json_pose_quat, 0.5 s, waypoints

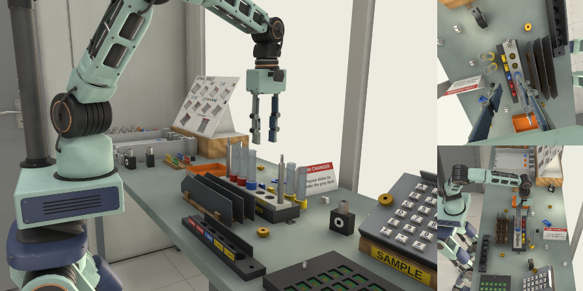R 499 -79 205, 1 0 -100, -100 -8 -1, 44. Base. Camera -27 -887 383, 42 88 -21, 90 -43 0
{"arm": {"position": [0.499, -0.079, 0.205], "rotation": [0.003, -0.734, 0.679, -0.001], "gripper": 0.044}, "base": [0.000, 0.000, 0.000]}

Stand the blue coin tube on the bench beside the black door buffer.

{"arm": {"position": [0.470, -0.063, 0.172], "rotation": [0.002, -0.734, 0.679, 0.003]}}
